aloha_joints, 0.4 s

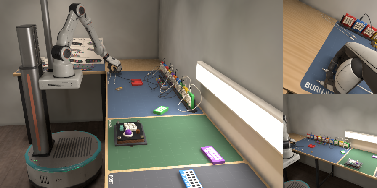R joints -50 26 124 88 -25 -26, 467 402 -2, 0 21 -98, 100 -2 -1, 0, tips 25 53 154, 26 76 157, 9 61 102, -14 57 91, -30 56 82. Torso joints 498. Base. Camera 420 -1955 659, 12 93 -35, 99 -12 1
[-0.877, 0.457, 2.170, 1.539, -0.433, -0.445, 0.00, 0.025, 0.053, 0.154, 0.026, 0.076, 0.157, 0.009, 0.061, 0.102, -0.014, 0.057, 0.091, -0.030, 0.056, 0.082, 0.498, 0.000, 0.000, 0.000]

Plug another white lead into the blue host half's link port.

[-0.878, 0.459, 2.172, 1.532, -0.437, -0.437, 0.00, 0.025, 0.056, 0.153, 0.027, 0.073, 0.155, 0.009, 0.062, 0.097, -0.014, 0.058, 0.086, -0.030, 0.057, 0.078, 0.498, 0.000, 0.000, 0.000]
